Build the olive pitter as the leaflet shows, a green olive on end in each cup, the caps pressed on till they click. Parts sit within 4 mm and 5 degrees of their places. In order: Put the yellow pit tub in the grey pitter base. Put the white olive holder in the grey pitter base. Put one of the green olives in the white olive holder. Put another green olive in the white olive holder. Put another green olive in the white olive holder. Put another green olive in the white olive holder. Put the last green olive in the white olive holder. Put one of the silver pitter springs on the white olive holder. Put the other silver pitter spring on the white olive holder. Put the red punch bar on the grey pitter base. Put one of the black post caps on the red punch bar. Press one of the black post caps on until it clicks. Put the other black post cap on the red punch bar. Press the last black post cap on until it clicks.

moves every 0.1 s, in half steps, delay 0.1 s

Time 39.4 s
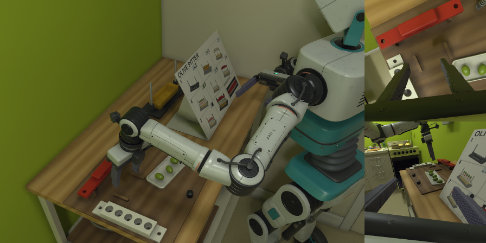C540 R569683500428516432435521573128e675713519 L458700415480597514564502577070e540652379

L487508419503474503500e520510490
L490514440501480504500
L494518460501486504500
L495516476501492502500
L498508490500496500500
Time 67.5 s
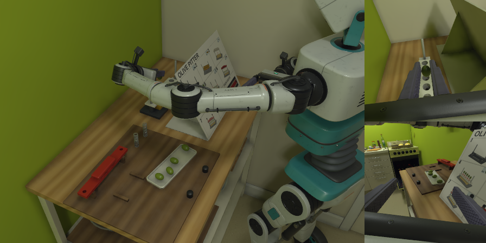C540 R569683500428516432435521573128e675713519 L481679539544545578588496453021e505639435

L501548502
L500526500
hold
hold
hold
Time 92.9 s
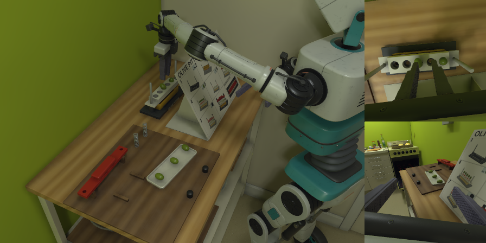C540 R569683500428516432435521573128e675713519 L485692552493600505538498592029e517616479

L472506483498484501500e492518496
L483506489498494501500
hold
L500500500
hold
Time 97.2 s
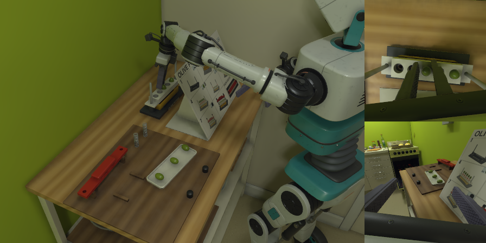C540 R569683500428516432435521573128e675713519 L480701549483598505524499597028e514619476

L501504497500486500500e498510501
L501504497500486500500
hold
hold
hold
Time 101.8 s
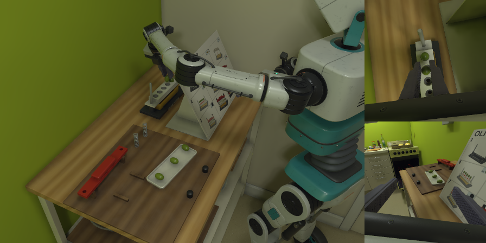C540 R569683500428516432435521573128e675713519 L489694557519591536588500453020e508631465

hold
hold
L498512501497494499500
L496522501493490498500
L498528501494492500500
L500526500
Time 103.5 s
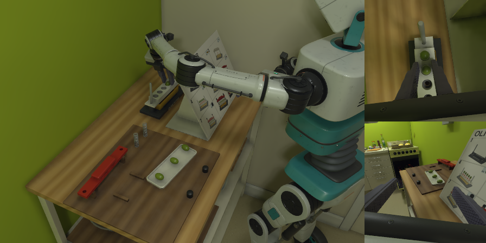C540 R569683500428516432435521573128e675713519 L489702558518592534590498457029e509633467

hold
hold
hold
L498498501
L498476501
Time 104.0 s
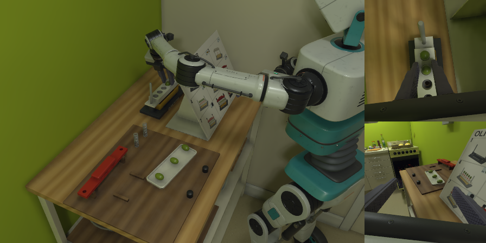C540 R569683500428516432435521573128e675713519 L489702558518592534590498457029e509633467

L499450498
L497426480501504502500
L491416459500508504500
L484422435500512504500
L482438417498516507500
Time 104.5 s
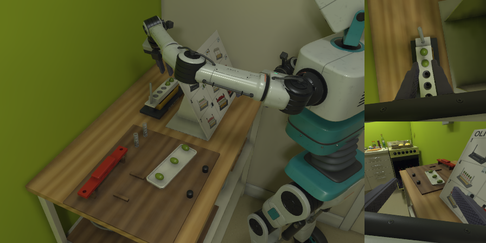C540 R569683500428516432435521573128e675713519 L488685551517593533589500454029e508627462

L480460405500520511500
L481476398500524511500
L485488397498528511500
L490492399499530513500
L497498401499534515500
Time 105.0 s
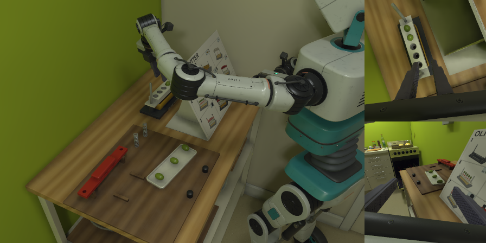C540 R569683500428516432435521573128e675713519 L483677524513595530576510435029e506624439

L502504403497536516500
L509508409497538514500
L514512418496542517500
L521518424496544517500
L527524428496546517500
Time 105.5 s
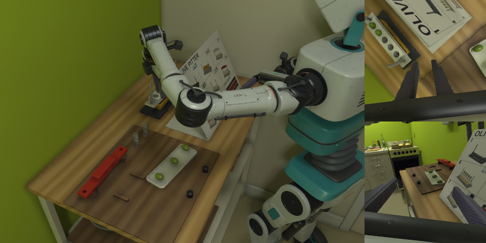C540 R569683500428516432435521573128e675713519 L485679499508597524544519412029e509630417

L531530435494546517500
L536532442493548515500
L541534449493548515500
L542536452493548515500
L543536454490550514500e527522462
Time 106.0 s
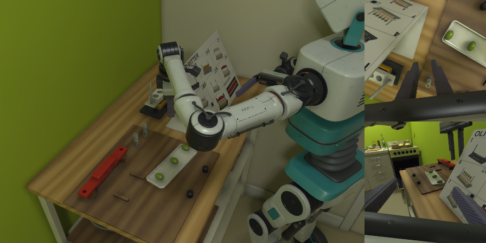C540 R569683500428516432435521573128e675713519 L495687482501598517498517402029e516636402

L543538454490550512500e528524466
L543538454490548512500e528526466
L541536455490548512500e529518468
L536536459491542510500
L531534467492534507500
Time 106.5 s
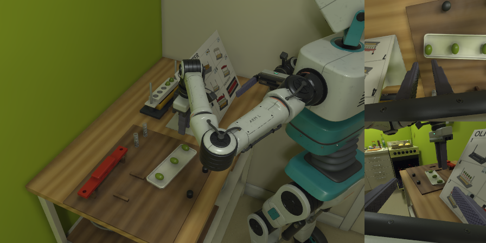C540 R569683500428516432435521573128e675713519 L506697470494599510452505413029e524642391

L521532477493524505500
L512530487497514503500
L505520496498506501500
L502506499
hold
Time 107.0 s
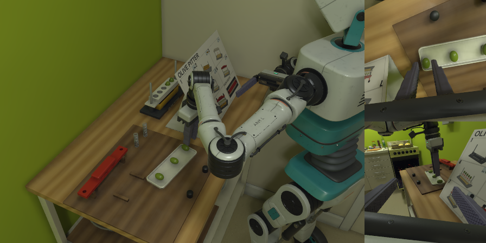C540 R569683500428516432435521573128e675713519 L511705465492599507438500422029e528643387

hold
L498514501
L498530501500502500500
L499538498
L500538500
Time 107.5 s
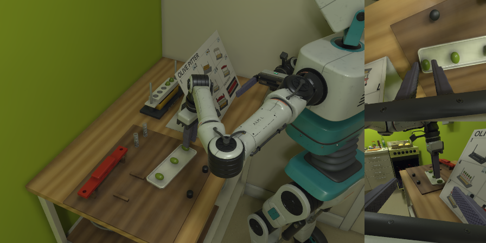C540 R569683500428516432435521573128e675713519 L510709465492599507437500422029e528643387

L500534500
L500528500
L500516500
hold
hold
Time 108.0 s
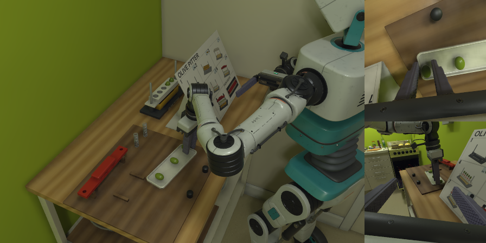C540 R569683500428516432435521573128e675713519 L510716465492599507437500422029e528642387

L500500500500500500497
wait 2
L500500500500500500497
hold
L500500500500500500497
hold
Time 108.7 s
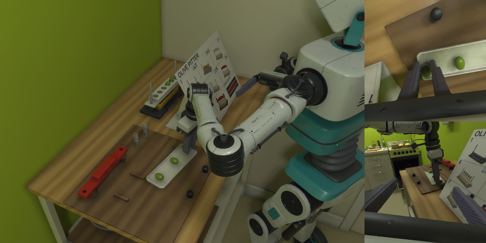C540 R569683500428516432435521573128e675713519 L510716465492599507437500422023e528642387

hold
L500496500
L501476502502498499500e505512496
L498456507505494496500
L492452524515482490500
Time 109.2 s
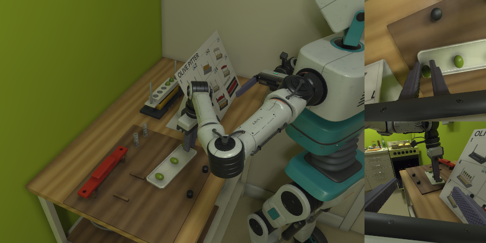C540 R569683500428516432435521573128e675713519 L510713466492599508438501421021e528643387

L484458544525468482500
L482466554531460474500
L480470556532458471500
L481472558529460468500
L479470559528462466500
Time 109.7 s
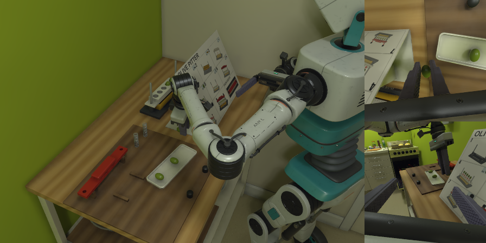C540 R569683500428516432435521573128e675713519 L506702479507594532471533410021e528644387

L479470559527462464500
L481470558524462461500e488504513
L481470558523464459500
L480468561523468457500
L480468561519470454500
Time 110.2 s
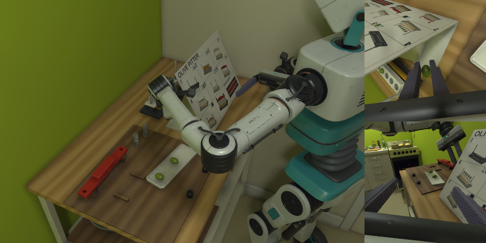C540 R569683500428516432435521573128e675713519 L500694495524578558519555419021e524644391

L478468562519472454500
L478468562517474453500
L479466563516476451500
L478466566516478451500
L478466568513482450500
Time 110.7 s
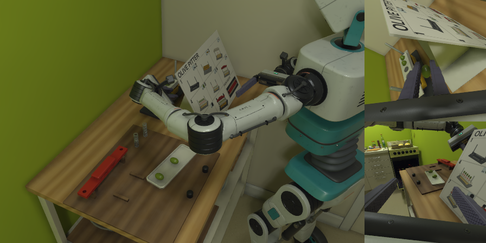C540 R569683500428516432435521573128e675713519 L494684513537552577562547438021e516638401

L479466574512486451500
L478466579512488453500
L479466582510490453500
L478470585509492456500
L477492581509494460500
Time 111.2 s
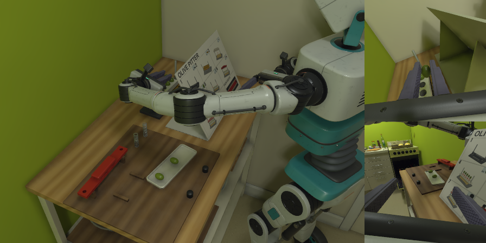C540 R569683500428516432435521573128e675713519 L488675534546525585584518449021e507634422

L480522572506496466500
L488552547504496477500
L494572524502496489500
L496566506
L497550503
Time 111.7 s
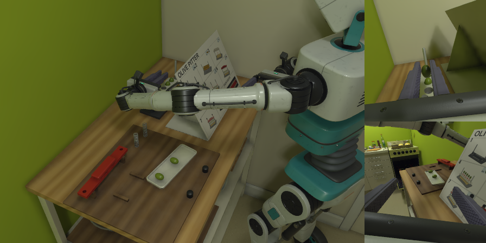C540 R569683500428516432435521573128e675713519 L485687547548511587588500452021e505645446

L498526501500500500500
L500508500
hold
hold
L499512498
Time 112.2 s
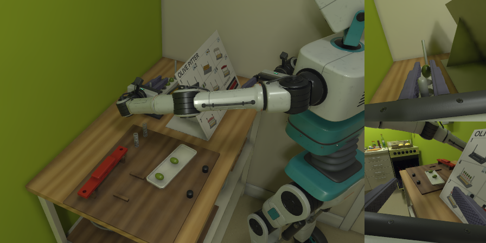C540 R569683500428516432435521573128e675713519 L484692548548510587588500452021e506650449

L497526499
L500530500
L501526502
L500524500
L500522500
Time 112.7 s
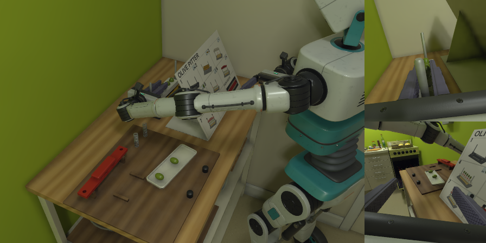C540 R569683500428516432435521573128e675713519 L484698548548510587588500452021e507654453

L500514500
hold
hold
L500500500500500500508
hold
hold
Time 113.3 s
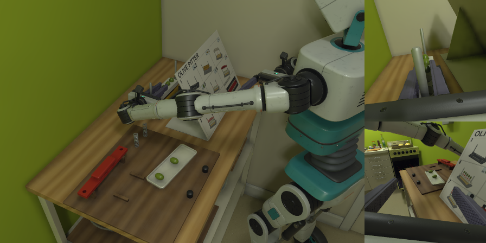C540 R569683500428516432435521573128e675713519 L484700548548510587588500452021e508657454

hold
L500496500
L498476501
L498450501e486456475
L499422498e483436461
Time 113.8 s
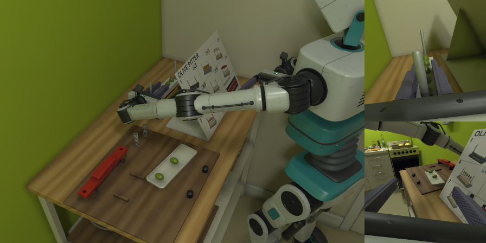C540 R569683500428516432435521573128e675713519 L484698548548510587588500452029e508655453

L502404493499500503500
L503412473497498516500
L503432450496498529500
L502462431496498540500
L504492424493500545500
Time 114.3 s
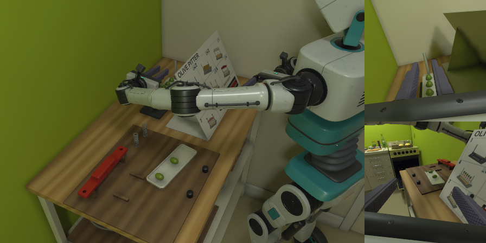C540 R569683500428516432435521573128e675713519 L484678544545515588588507453029e505637434

L505508421492502548500
L505518421490504547500
L506524419488506547500
L504526419488508547500
L502526420487510545500
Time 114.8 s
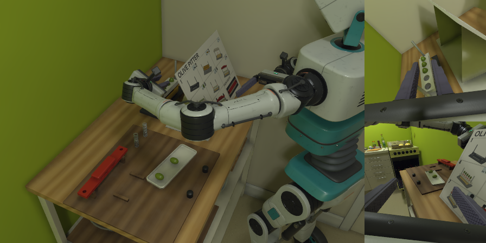C540 R569683500428516432435521573128e675713519 L486678520532542585575544450029e513636407

L502526418484512544500
L503526418483512545500e541534449
L503526418482514543500
L502526418482514543500
L501526416479516542500
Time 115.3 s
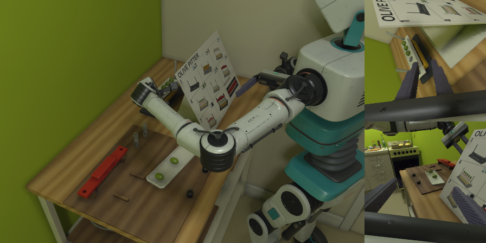C540 R569683500428516432435521573128e675713519 L486685498517564575545562436029e525644391

L501524416479518540500
L501524416478520538500e543520467
L503524418475520537500e541518472
L503524418475522535500e543512471
L503524416474522533500e543506473
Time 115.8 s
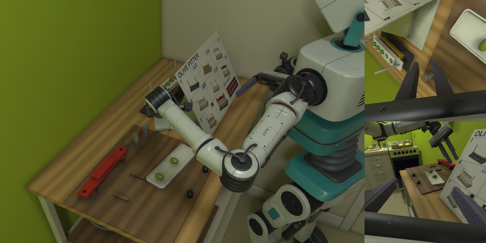C540 R569683500428516432435521573128e675713519 L487691474500581559509559419029e537650380

L503522416471522532500e542504476
L501520416471524532500e546500474
L501520416471526530500e547500476
L503522416467526527500e545500479
L503522418469524524500e546496481
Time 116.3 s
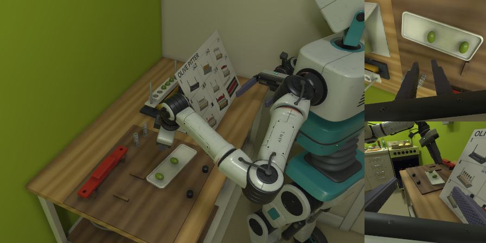C540 R569683500428516432435521573128e675713519 L487697451483591538474533409029e551651373

L503522427472520521500e543494484
L501522440475518518500e537494486
L503526456481514511500
L502526471489508506500
L500516487494504502500
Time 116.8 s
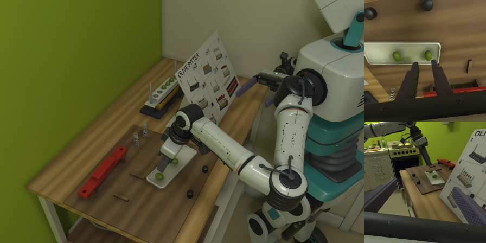C540 R569683500428516432435521573128e675713519 L488704432471594519453503412029e562650368

hold
hold
hold
L500514500
L499530503
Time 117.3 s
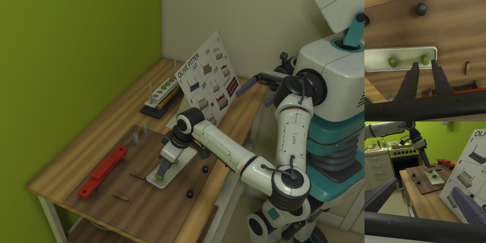C540 R569683500428516432435521573128e675713519 L488706431470594517451500413029e563649368

L499538503
L498538501e496484500
L500534500e497474497
L500526500e499480496
L500514500e499490498
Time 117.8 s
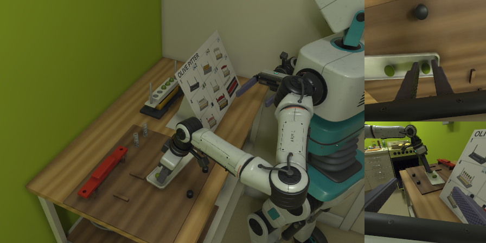C540 R569683500428516432435521573128e675713519 L488715431471594517451500413029e562646368

hold
hold
hold
L499500503
hold
hold
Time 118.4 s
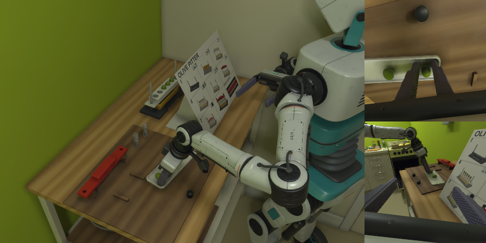C540 R569683500428516432435521573128e675713519 L488717431470594517451500413029e562645368

hold
L500500500500500500497
L500500500500500500496
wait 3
L500500500500500500497
hold
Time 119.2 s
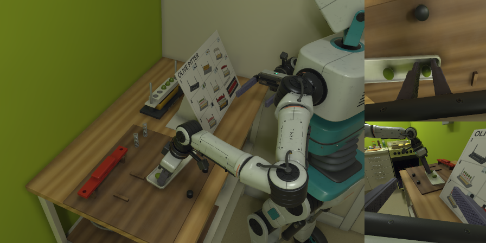C540 R569683500428516432435521573128e675713519 L488717431470594517451500413025e561645368

L500500500500500500497
hold
hold
L501486502
L501464504502498499500
L501452521509492495500
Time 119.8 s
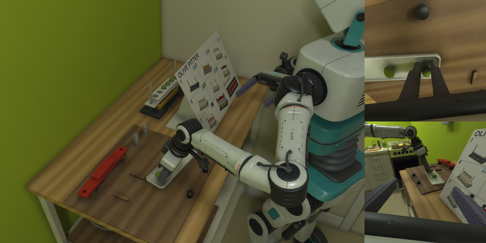C540 R569683500428516432435521573128e675713519 L488715432470594517451501413021e561645368

L497452548519484487500e466508513
L494458570527478479500e448514521
L494466581529474474500e443510523
L495470585528472472500e441504526
L495470585526472473500e444500527
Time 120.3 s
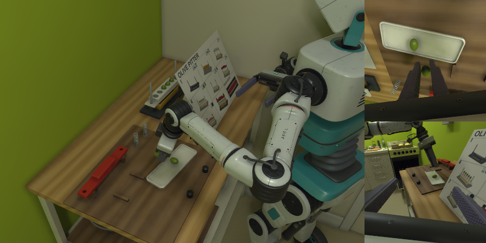C540 R569683500428516432435521573128e675713519 L487703448482593532471526408021e552646371

L495470585526472471500e447498528
L495468585525474469500e446500533
L495468585524474468500
L495468583523474466500
L495468583521476464500
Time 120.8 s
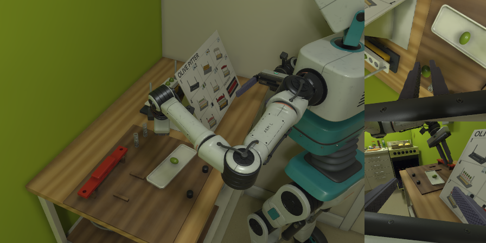C540 R569683500428516432435521573128e675713519 L485695472498586550507550414021e537645380

L495468583518478463500
L495468583518478463500
L495466583518478461500
L495466583515478460500
L494466581515480460500
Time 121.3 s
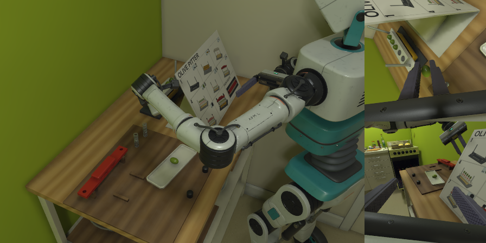C540 R569683500428516432435521573128e675713519 L484686493514575564541555427021e523640392

L494466581514482458500
L494466581512482457500
L496466581510484458500
L496466581509486456500
L494466581509488456500
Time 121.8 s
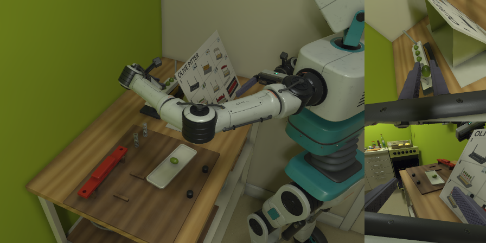C540 R569683500428516432435521573128e675713519 L483676518531556577574536444021e513635408

L494472581507490455500e474488580
L494496577505490456500e477498581
L494530569505492462500e481516582
L495562551504494471500
L496578529502496482500
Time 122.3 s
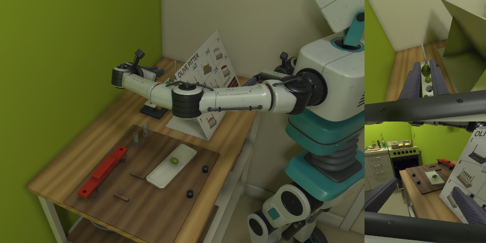C540 R569683500428516432435521573128e675713519 L481677538544537582587505451021e505635431

L500572513502498493500
L500556504
L501536502
L500516500500500500500
hold
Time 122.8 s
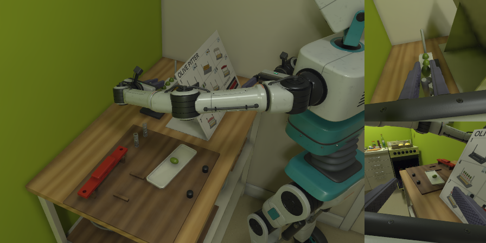C540 R569683500428516432435521573128e675713519 L481692541545534583588500452021e505643440

hold
L499514498
L497528499
L498530501
L500524500
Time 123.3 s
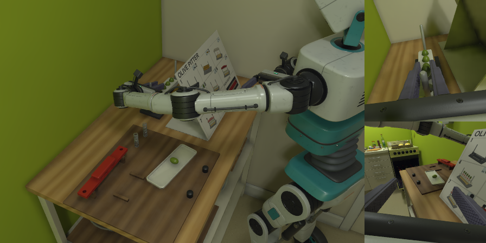C540 R569683500428516432435521573128e675713519 L481696541545534583588500452021e505645441

L502522499
L500522500
L500514500
hold
hold
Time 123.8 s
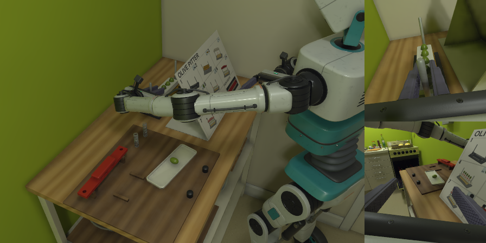C540 R569683500428516432435521573128e675713519 L481700541545533583588500452021e506649443

L500502500500500500508
hold
hold
hold
hold
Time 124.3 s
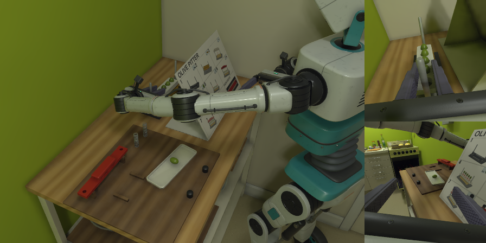C540 R569683500428516432435521573128e675713519 L481701541545533583588500452029e506649443

hold
L498486501
L498462501
L499432498e495460476
L501408497e498446467
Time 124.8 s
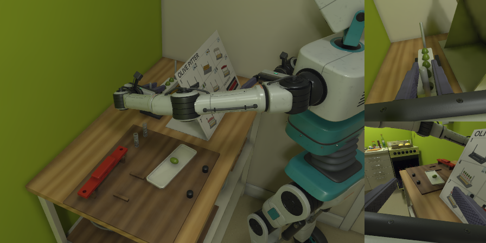C540 R569683500428516432435521573128e675713519 L480695541545534583588500452029e505647442

L505406485499502509500
L509424462496504525500
L513452442495508538500
L517482430494510547500
L518506427492514548500
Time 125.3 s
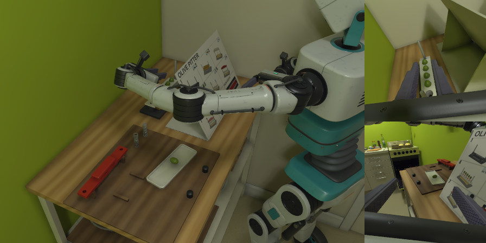C540 R569683500428516432435521573128e675713519 L483676531539545580584518449029e506634426

L517518425490516548500
L517524425490518547500
L517528425487520545500
L517530425485522546500
L516528423484522544500
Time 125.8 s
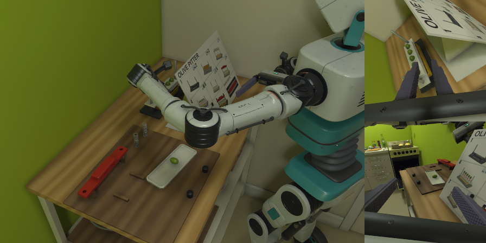C540 R569683500428516432435521573128e675713519 L488681511524568570559546434029e514636405

L516530423484524542500
L516530423483526540500
L516528423480526537500e533522462
L516526423478528538500e532526467
L516526423477528536500
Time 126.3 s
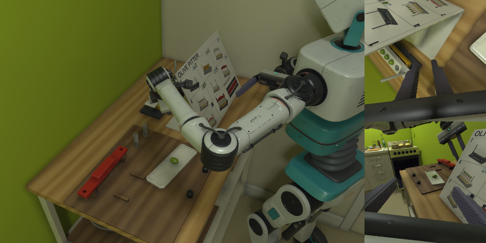C540 R569683500428516432435521573128e675713519 L492689489508584553521551416029e524642391

L516526423477528534500
L516526423476530532500
L516526423475532531500
L516526422472532528500e539512473
L516524422469532526500
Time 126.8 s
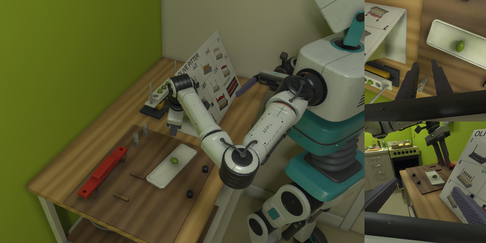C540 R569683500428516432435521573128e675713519 L497696468491594533481531407029e536646381

L516526428472530523500
L513526438475526520500
L510526452480520514500
L507528467486512507500
L504522483491506505500e509504497
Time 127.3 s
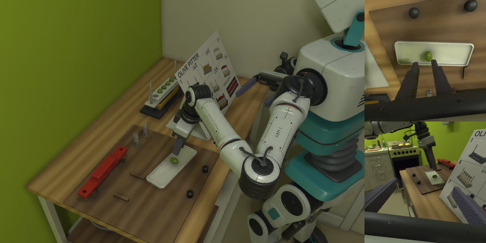C540 R569683500428516432435521573128e675713519 L500703451478597515455503411029e547646374

L502510493e506508498
hold
hold
hold
L501516502
L499530503
